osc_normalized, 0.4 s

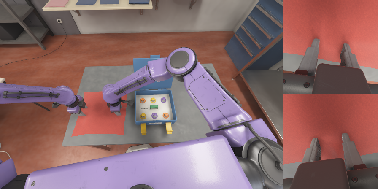R 405 85 13, 0 0 -100, 99 -15 0, 42. L 437 306 13, 0 0 -100, -99 15 0, 42. Base. Head -10 60. Camera 114 -12 677, 49 -9 -87, -17 -98 0

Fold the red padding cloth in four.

[-0.011, 0.004, -0.003, -0.012, -0.010, -0.002, 0.54, -0.012, 0.006, 0.001, 0.007, -0.009, -0.003, 0.53, 0.000, 0.000, 0.000, 0.000, 0.000]
